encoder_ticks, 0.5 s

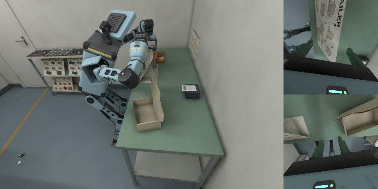R joints 126 44 -64 116 -68 115 -101, 399 -202 318, 0 0 -100, 0 -100 0, 45. L joints 126 34 -68 103 -76 115 -32, 457 160 314, 0 1 -100, 96 -27 0, 110. Torso joints 401. Base. Camera 429 -1108 802, -6 76 -64, 100 1 -8
3484,2550,1318,3369,1271,3357,894,45,3482,2436,1277,3220,1185,3353,1683,110,401,0,0,2048

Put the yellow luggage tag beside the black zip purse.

3483,2550,1318,3368,1271,3357,894,45,3481,2436,1277,3219,1185,3353,1683,110,401,22,82,2056
